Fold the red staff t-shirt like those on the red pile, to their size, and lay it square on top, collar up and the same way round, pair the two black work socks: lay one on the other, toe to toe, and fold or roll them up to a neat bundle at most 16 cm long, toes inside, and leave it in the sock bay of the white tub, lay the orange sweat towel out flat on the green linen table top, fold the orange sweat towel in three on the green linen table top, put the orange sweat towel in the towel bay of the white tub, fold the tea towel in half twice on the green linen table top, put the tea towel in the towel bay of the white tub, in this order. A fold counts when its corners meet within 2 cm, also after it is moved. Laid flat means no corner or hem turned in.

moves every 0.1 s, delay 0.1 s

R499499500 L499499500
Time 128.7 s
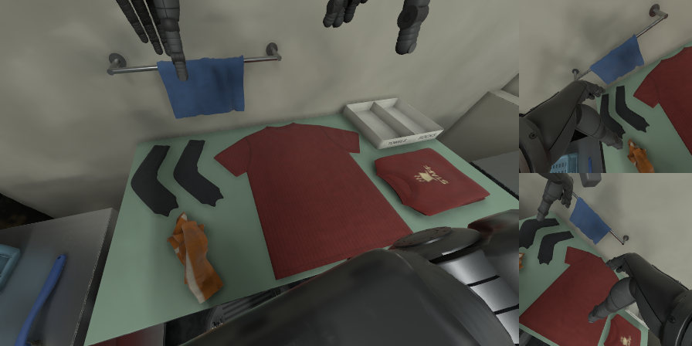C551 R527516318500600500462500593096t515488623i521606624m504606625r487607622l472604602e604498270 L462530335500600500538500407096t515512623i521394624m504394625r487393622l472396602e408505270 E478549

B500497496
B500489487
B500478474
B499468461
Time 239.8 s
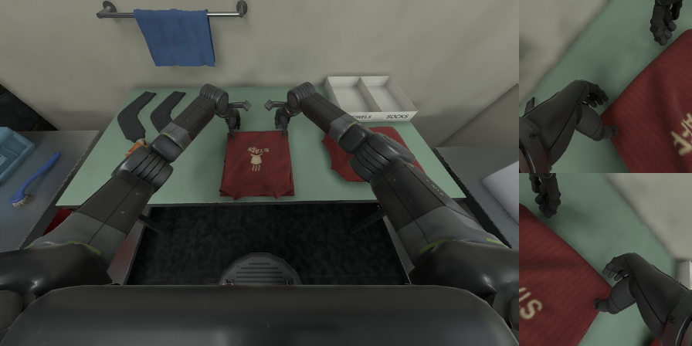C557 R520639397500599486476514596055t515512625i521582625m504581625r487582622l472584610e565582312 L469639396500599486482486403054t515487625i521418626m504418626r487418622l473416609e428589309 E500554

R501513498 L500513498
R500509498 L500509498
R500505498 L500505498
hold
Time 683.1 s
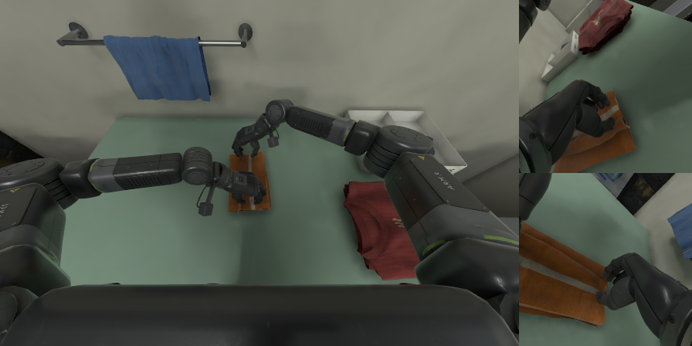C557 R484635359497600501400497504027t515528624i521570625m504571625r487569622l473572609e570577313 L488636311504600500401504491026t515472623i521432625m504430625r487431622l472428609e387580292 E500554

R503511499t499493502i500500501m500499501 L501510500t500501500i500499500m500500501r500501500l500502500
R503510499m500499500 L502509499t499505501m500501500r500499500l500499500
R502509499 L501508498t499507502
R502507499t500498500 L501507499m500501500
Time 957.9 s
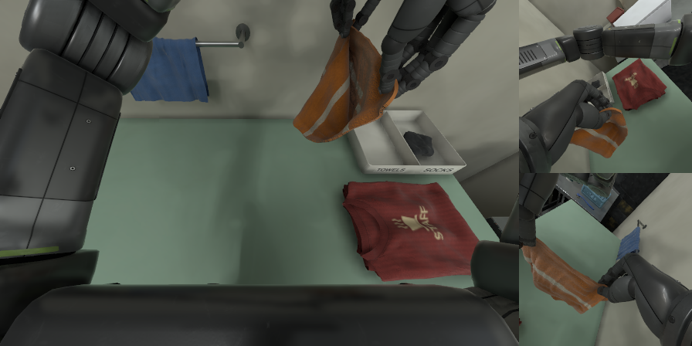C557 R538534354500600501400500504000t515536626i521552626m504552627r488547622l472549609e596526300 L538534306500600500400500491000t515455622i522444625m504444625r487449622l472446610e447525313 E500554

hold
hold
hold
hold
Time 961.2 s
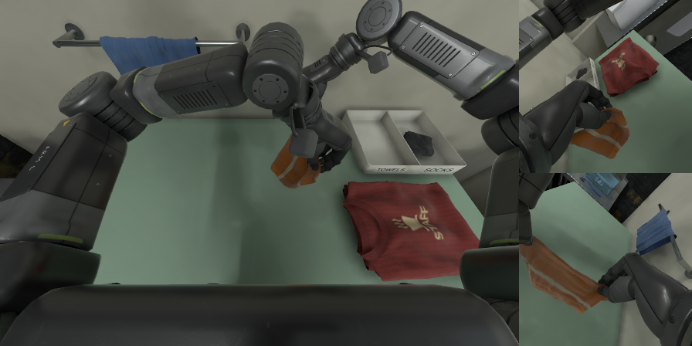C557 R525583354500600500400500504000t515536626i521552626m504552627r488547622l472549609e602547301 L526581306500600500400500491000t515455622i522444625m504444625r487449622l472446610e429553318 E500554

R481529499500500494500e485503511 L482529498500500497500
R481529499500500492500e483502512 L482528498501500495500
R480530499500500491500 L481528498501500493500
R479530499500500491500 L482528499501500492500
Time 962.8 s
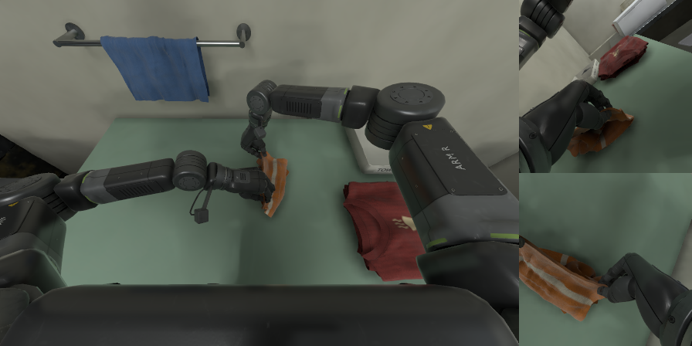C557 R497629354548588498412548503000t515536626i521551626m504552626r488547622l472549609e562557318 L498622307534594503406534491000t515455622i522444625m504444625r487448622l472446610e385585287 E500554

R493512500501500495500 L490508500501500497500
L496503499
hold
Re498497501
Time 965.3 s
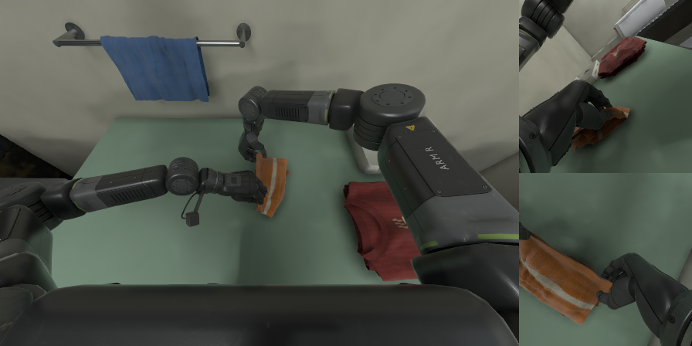C557 R496632354553585499415553504023t515528624i521565625m504566625r488566622l472568609e556558319 L494625307537593504408538491000t515455622i522444625m504444625r487449622l473447610e380585282 E500554

R498498499500500497500
R497498499500500497500
R497498499
R499497499
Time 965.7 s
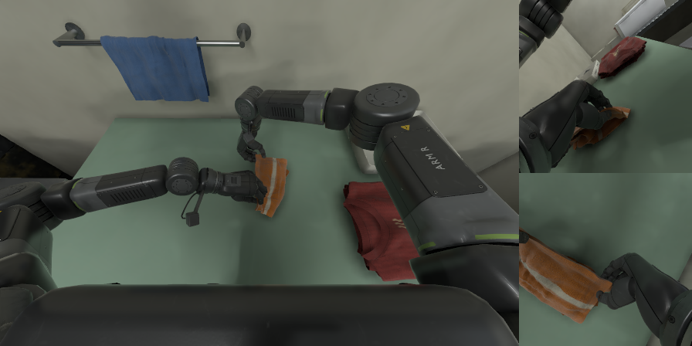C557 R496632354556583499417556503023t515528624i521565625m504566625r488566622l472568609e553558319 L494625307538593504408538491000t515455622i522444625m504444625r487449622l473447610e380585282 E500554

R499494499
R500492499
R501491499
R502491499
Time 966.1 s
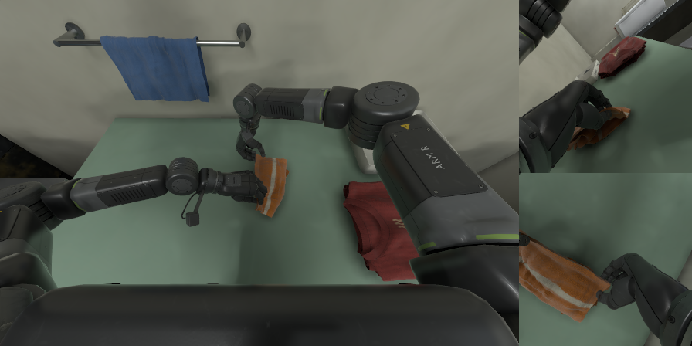C557 R495631354556583499417556503023t515528624i521565625m504566625r488566622l472568609e552557319 L494625307537593504408538491000t515455622i522444625m504444625r487449622l473447610e380585282 E500554

R503491499
R503493499
hold
hold
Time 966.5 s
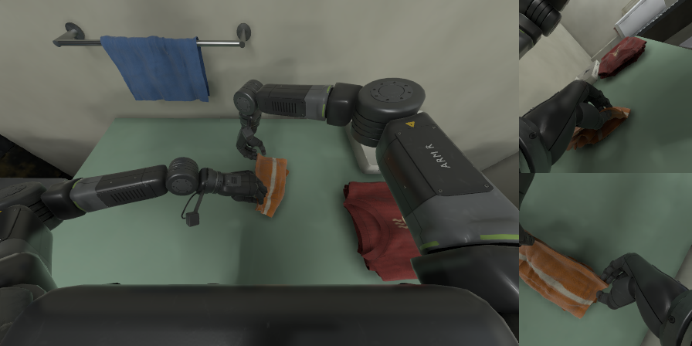C557 R496628354556583499417556503023t515528624i521565625m504566625r488566622l472568609e554556319 L494625307537593504408538491000t515455622i522444625m504444625r487449622l473447610e380585282 E500554

hold
R498500497500500498500
R496501496500500496500
R495504496
R497507497
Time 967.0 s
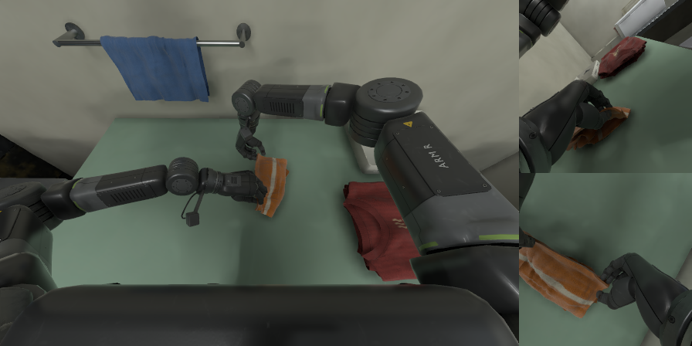C557 R495628354558582499418558503023t515528624i521565625m504566625r488566622l472568609e552556319 L494625307537593504408538491000t515455622i522444625m504444625r487449622l473447610e380585282 E500554

R501509498
R503507498
R506504498
R507502497
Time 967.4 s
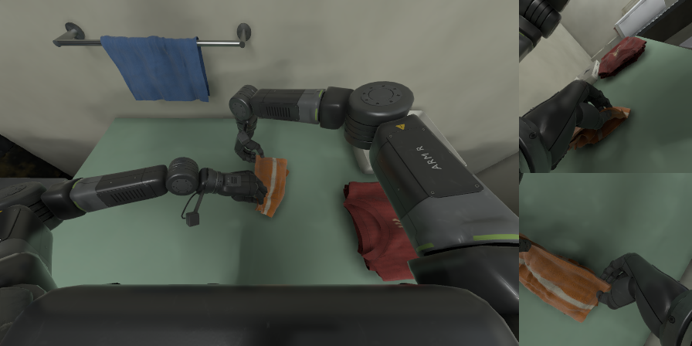C557 R494631353559581499419559503023t515528624i521565625m504566625r488566622l472568609e551557319 L494625307537593504408538491000t515455622i522444625m504444625r487449622l473447610e380585282 E500554

R509501498
R509499499e507496500
R509498499 Le500496502
R509496499
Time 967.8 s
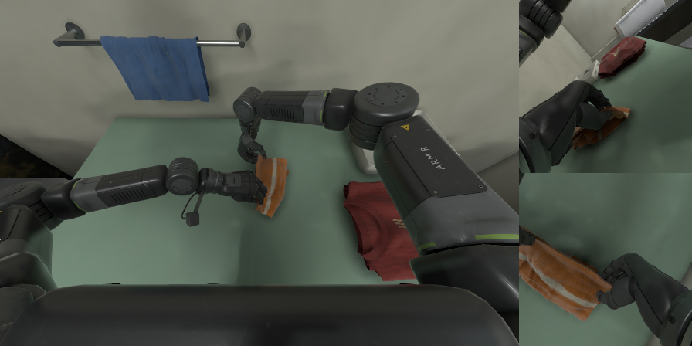C557 R497632353559581499419559503023t515528624i521565625m504566625r488566622l472568609e553557319 L494625307537593504408538491000t515455622i522444625m504444625r487449622l473447610e380585282 E500554

R507496499
R505496499
R502496499
hold
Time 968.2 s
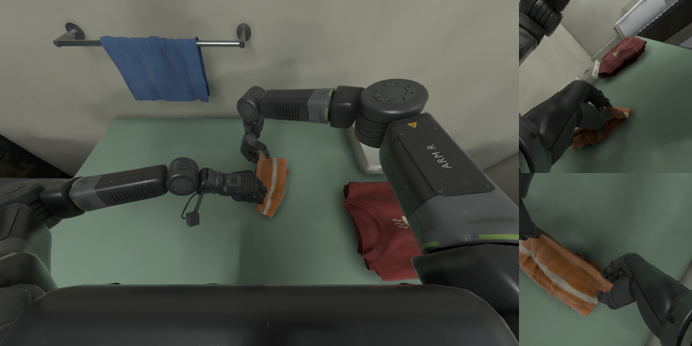C557 R499631353559581499419559503023t515528624i521565625m504566625r488566622l472568609e555556319 L494626307537593504408538491000t515455622i522444625m504444625r487449622l473447610e380584282 E500554

hold
hold
Rt500503500i500499500m500498500r500498500l500498500
R500500499t500504499i500500501m500499500r500495500l500495500
Rt501513497i500495499m500497499
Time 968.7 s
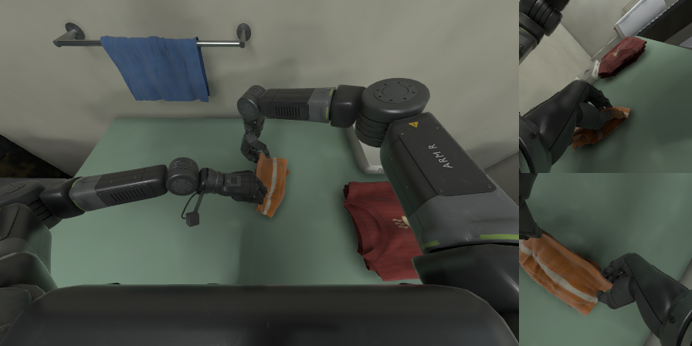C557 R499631353559581499419559503021t515529624i521565625m504565625r488565622l472567609e556556319 L494626307537593504408538491000t515455622i522444625m504444625r487449622l473447610e380584282 E500554

R499501499t500503500i500497500m500496500r500496500l500496500
R499501499t500500501i500496500r500496500l500496500
R499502499t500499502i500497501m500497501r500495500l500495500
R499501500i500496500m500496500r500495500l500495500
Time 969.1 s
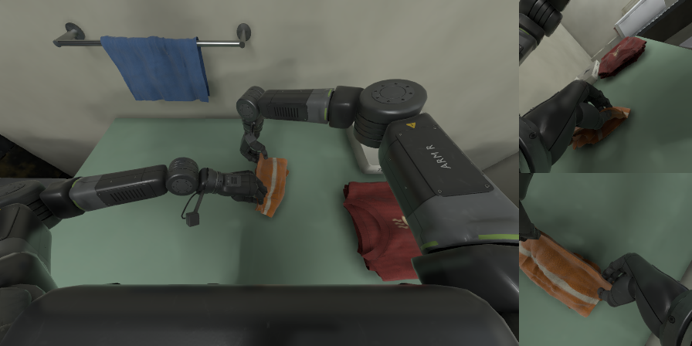C557 R499631353559581499419559503012t515534624i521561625m504561625r488559622l472561609e555556319 L494626307537593504408538491000t515455622i522444625m504444625r487449622l473447610e380584282 E500554

Rt500504500i500495500m500495500r500494500l501495500
R500499499t500505500i500495500m500495500r500494500l501495500
Rt500505500i500495500m500495500r500494500l500495500
Rt500505500i500494500m500495500r500494500l500495500
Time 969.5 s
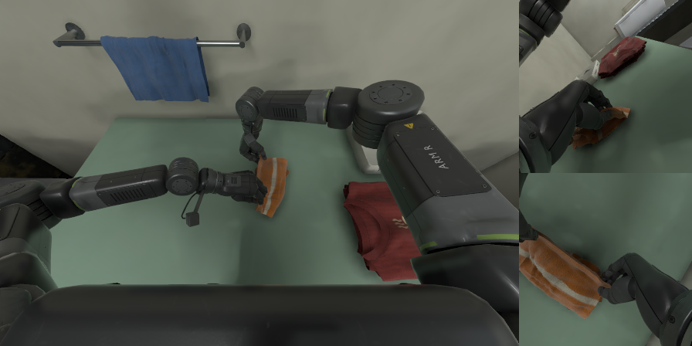C557 R498632353559581499419559503003t515538625i521556626m504555625r488552622l473555609e554557319 L494626307537593504408538491000t515455622i522444625m504444625r487449622l473447610e380584282 E500554

Rt500507500i500494500m500495500l500495500
Rt500508499i500492498m500494499
Rt500504499m500493499
Rt501518494i499490496m501494497
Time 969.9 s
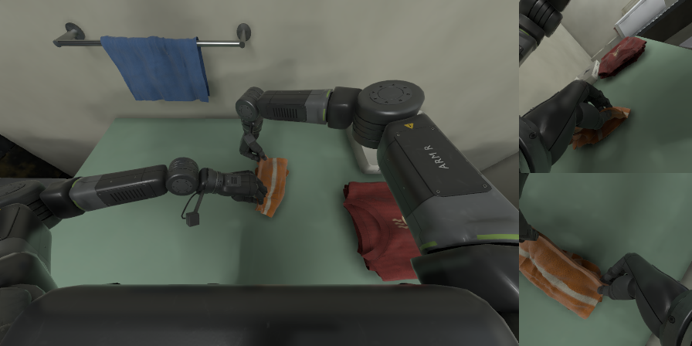C557 R498632353559581499419559503000t515537626i522552626m503553627r488547622l472549609e554557319 L494626307537593504408538491000t515455622i522444625m504444625r487449622l473447610e380584282 E500554

Rt502530488i498485494m501492495
Rt504538483i497481492m502490494
hold
hold
hold
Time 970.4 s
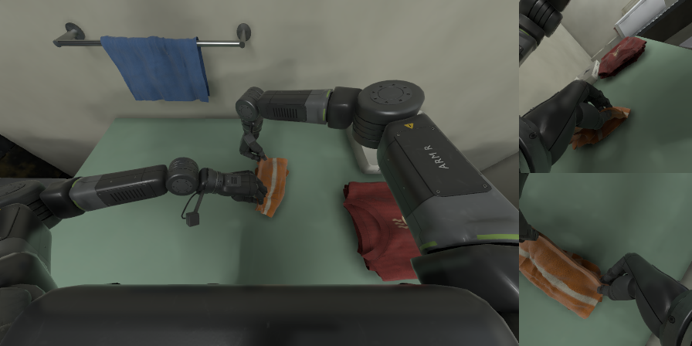C557 R498632353559581499419559503000t516538626i522550626m505552627r488547622l472549609e554557319 L494626307537593504408538491000t515455622i522444625m504444625r487449622l473447610e380584282 E500554

hold
R501496499500500502500m499489494 L502496499500500501500
R501491499500500504500 L503491499500500502500
R502482500500500507500 L505483499500500504500
R503475500500500510500 L507476499500500506500
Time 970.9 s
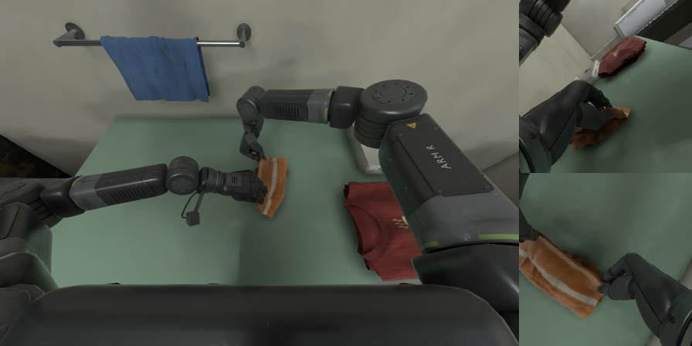C557 R498631353557582499418557503000t517539626i523551626m504551626r488547622l472549609e556556319 L494624307536593504407537491000t515455622i522444625m504444625r487449622l473447610e381583283 E500554

R504470500501500513500 L509471499499500508500
R504468500501500514500 L510469499499500508500
R505466500500500514500e528489495 L511467499499500508500
R505465501500500513500 L511467498499500508500
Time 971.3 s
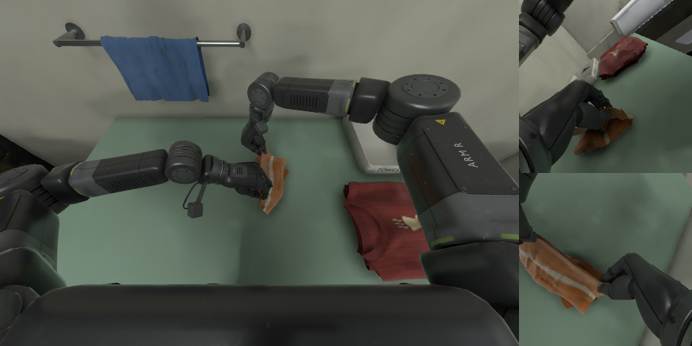C557 R499622353546589499411546504000t517540626i523552626m503549625r488547622l472549609e566553318 L496616307529596503405529491000t515455622i522444625m504444625r487449622l473447610e384579290 E500554

R506465501500500512500 L511467498500500508500
R508465501500500512500 L512468498499500507500
R510465500500500511500 L513468498499500507500
R512464500501500511500 L513468498499500507500
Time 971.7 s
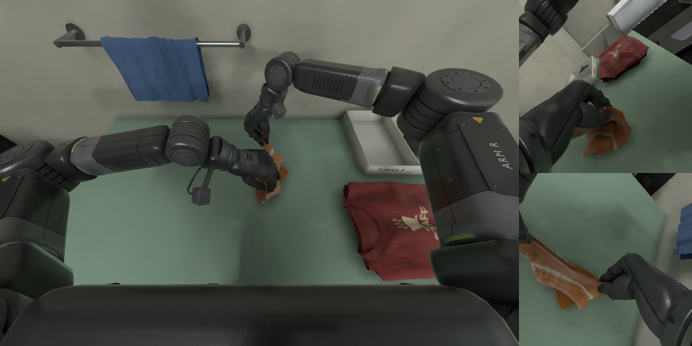C557 R500608354528596500404528504000t517540626i523552626m503549625r488547622l472549609e575550315 L500603307518598502402518491000t515455622i522444625m504444625r487449622l473447610e391572299 E500554

R513465500501500511500e525493490 L514468498500500508500
R514465500500500511500 L514468499500500507500
R513466500500501510500 L514469499500500505500
R513466499500500508500 L514470499500500503500
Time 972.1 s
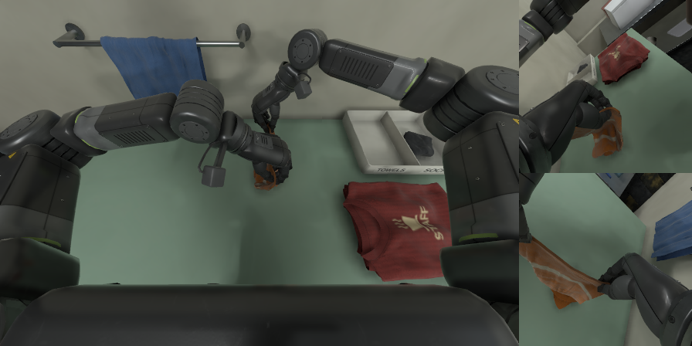C557 R504595354513599500401513504000t517540626i523552626m503549625r488547622l472549609e585547312 L505591306508600501401508491000t515455622i522444625m504444625r487449622l472447610e401562308 E500554

R513467499500500505500 L514469498500500502500e520475511
R514468499500500503500 L514470498500500502500e519474509
R515468499500500502500 L515470499
R516467499500500502500 L516470499500500501500
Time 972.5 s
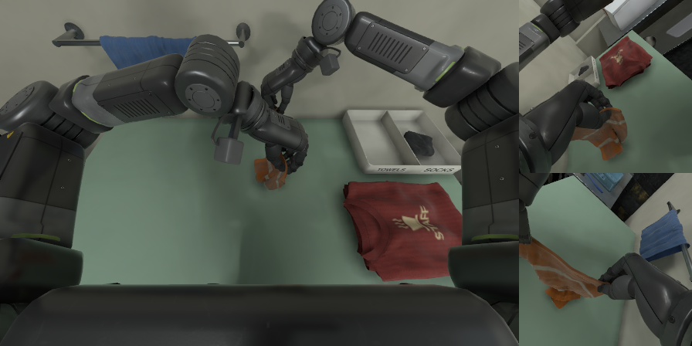C557 R508584354506600501400506504000t517541626i523552626m503549625r488547622l472549609e590545309 L509581306505600501401505491000t515455622i522444625m504444625r487449622l472447610e409553312 E500554

R517468499 L516470499500500502500
R517468499500500502500e508487494 L516470499
R518468499e507487492 L516470499500500502500
R518469499500500502500e507487493 L516471498
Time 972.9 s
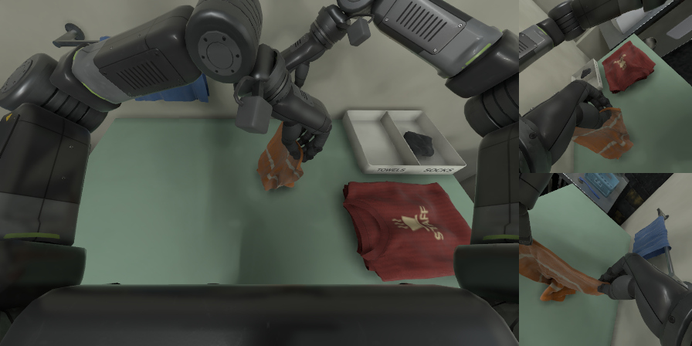C557 R515570354503600501400503504000t517541626i523552626m503549625r488547622l472549609e593541306 L516568306502600501400502491000t515455622i522444625m504444625r487449622l472447610e417544315 E500554

R518469498 L516471498500500502500
R518468499500500502500 L516470499
R517470499 L516471499
R517469499 L516471499500500500500
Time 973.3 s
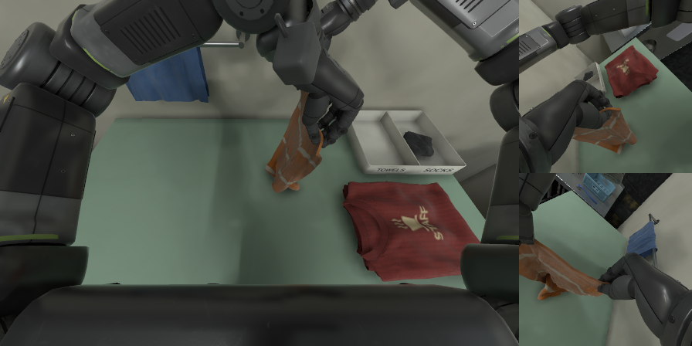C557 R522559354500600501400500504000t517541626i523552626m503549625r488547622l472549609e596536304 L523557306500600500400500491000t515455622i522444625m504444625r487449622l472447610e426536315 E500554

R517469499 L516471499
R517469499 L517472498
R518470499 L517472498
R518470498e500485494 L517472499
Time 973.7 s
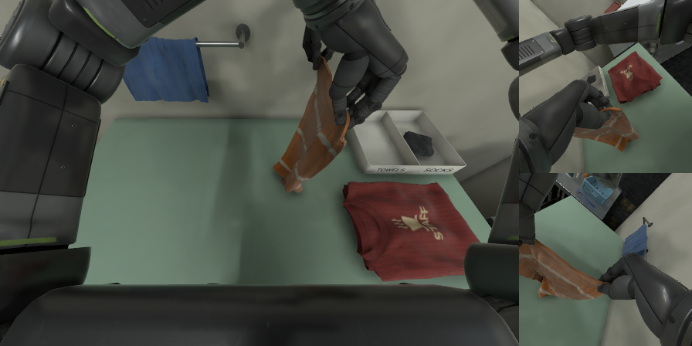C557 R529547354499600501400499504000t517541626i523552626m503549625r488547622l472549609e596532302 L529547306500600500400500491000t515455622i522444625m504444625r487449622l472447610e434529315 E500554

R517472498 L515473499
R515474498 L514476498
R510481499 L510482498
R506487499 L506488499
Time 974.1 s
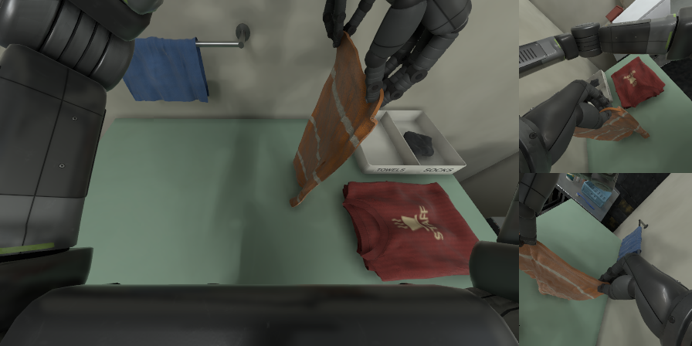C557 R536537354499600501400499504000t517541626i523552626m503549625r488547622l472549609e596527300 L536537306500600500400500491000t515455622i522444625m504444625r487449622l472447610e442523313 E500554

R502494499 L502494499
L500497499
hold
hold
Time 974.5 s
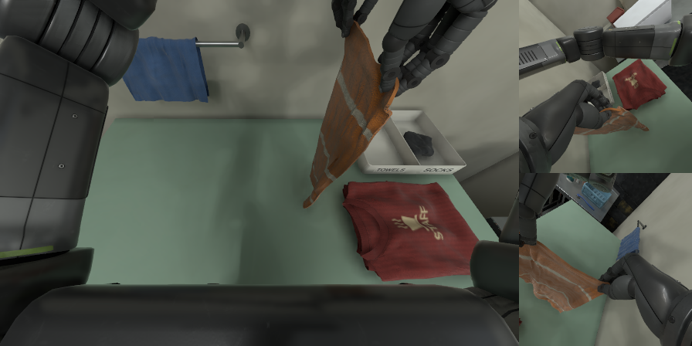C557 R538534354500600500400500504000t517541626i523552626m503549625r488547622l472549609e595526300 L538534306500600500400500491000t515455622i522444625m504444625r487449622l472447610e445521312 E500554

hold
hold
R497498499 L497499498
hold
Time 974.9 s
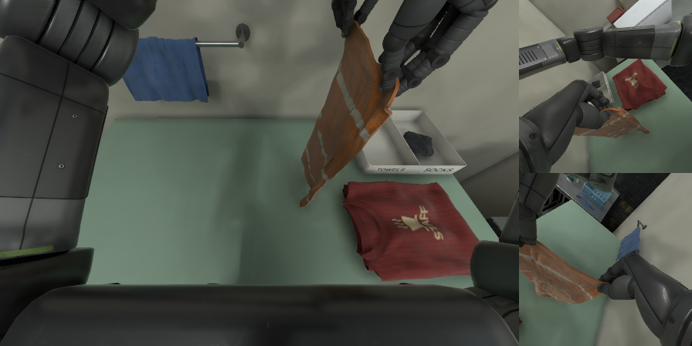C557 R538534354500600501400500504000t517541626i523552626m503549625r488547622l472549609e595526300 L538534306500600500400500491000t515455622i522444625m504444625r487449622l472447610e445521312 E500554

hold
hold
hold
hold
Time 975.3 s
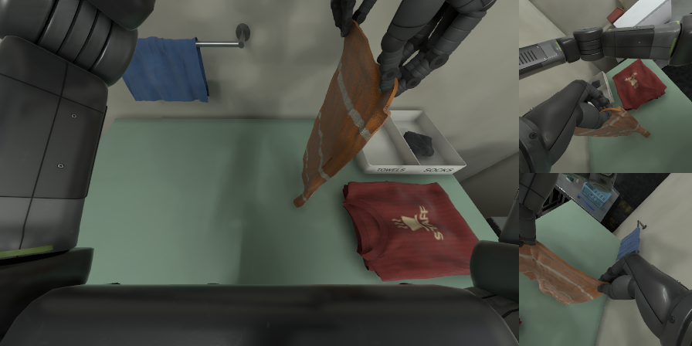C557 R538534354500600500400500504000t517541626i523552626m503549625r488547622l472549609e595525300 L537534306500600500400500491000t515455622i522444625m504444625r487449622l472447610e444521312 E500554

hold
hold
hold
hold
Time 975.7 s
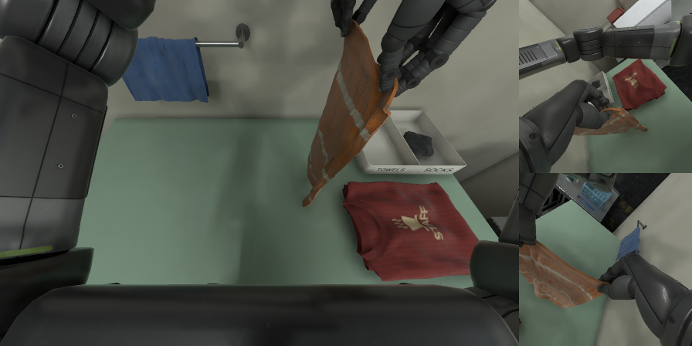C557 R538534354500600501400500504000t517541626i523552626m503549625r488547622l472549609e595526300 L537534306500600500400500491000t515455622i522444625m504444625r487449622l472447610e444521312 E500554

hold
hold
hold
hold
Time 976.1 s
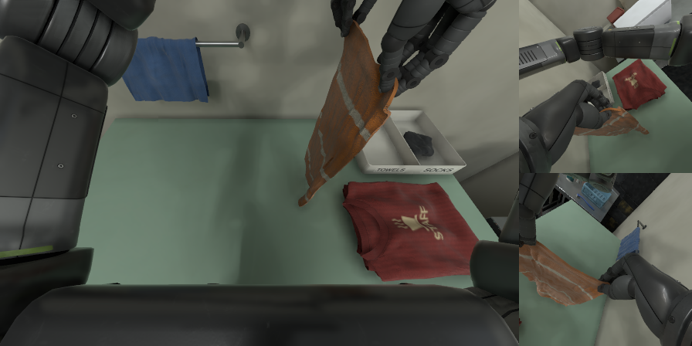C557 R538534354500600500400500504000t517541626i523552626m503549625r488547622l472549609e595526300 L537534306500600500400500491000t515455622i522444625m504444625r487449622l472447610e444521312 E500554

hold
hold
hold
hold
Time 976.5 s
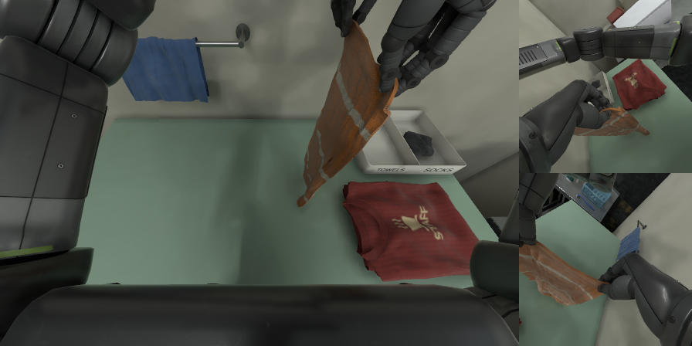C557 R538534354500600500400500504000t517541626i523552626m503549625r488547622l472549609e595526300 L537534306500600500400500491000t515455622i522444625m504444625r487449622l472447610e444521312 E500554

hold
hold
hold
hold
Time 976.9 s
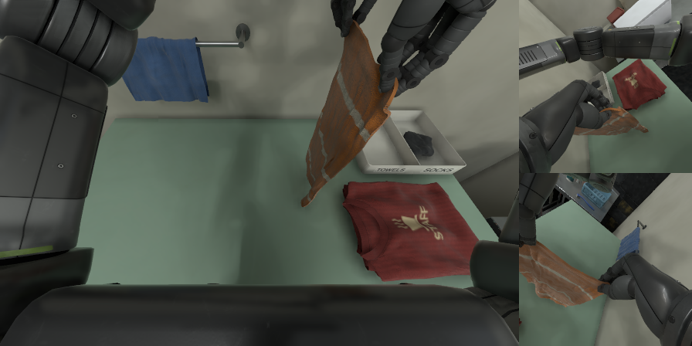C557 R538534354500600500400500504000t517541626i523552626m503549625r488547622l472549609e595526300 L537534306500600500400500491000t515455622i522444625m504444625r487449622l472447610e444521312 E500554

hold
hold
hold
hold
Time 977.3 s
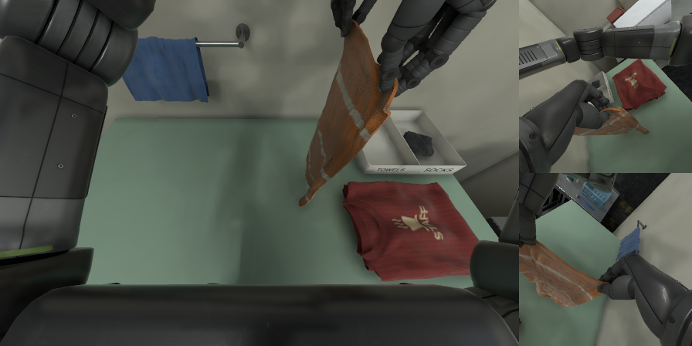C557 R538534354500600500400500504000t517541626i523552626m503549625r488547622l472549609e595526300 L537534306500600500400500491000t515455622i522444625m504444625r487449622l472447610e444521312 E500554

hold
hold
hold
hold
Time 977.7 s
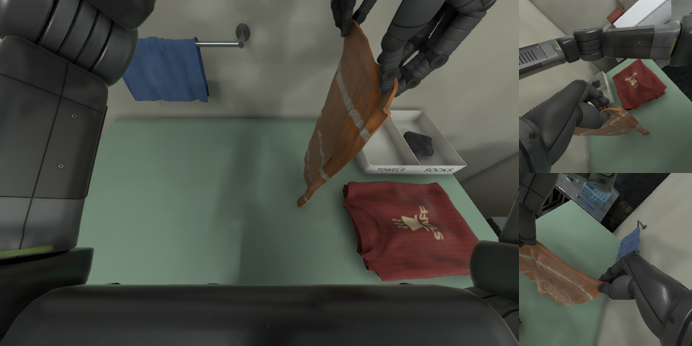C557 R538534354500600500400500504000t517541626i523552626m503549625r488547622l472549609e595526300 L537534306500600500400500491000t515455622i522444625m504444625r487449622l472447610e444521312 E500554

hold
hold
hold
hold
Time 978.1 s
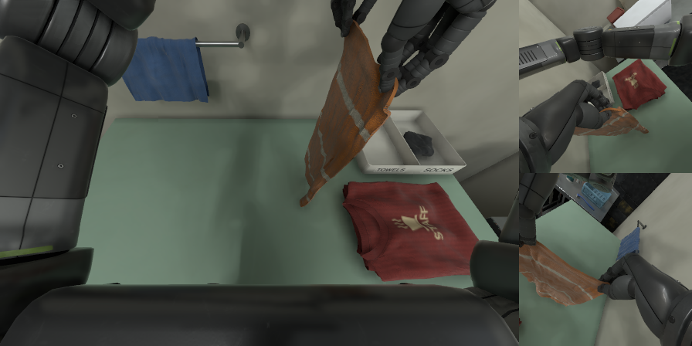C557 R538534354500600500400500504000t517541626i523552626m503549625r488547622l472549609e595526300 L537534306500600500400500491000t515455622i522444625m504444625r487449622l472447610e444521312 E500554

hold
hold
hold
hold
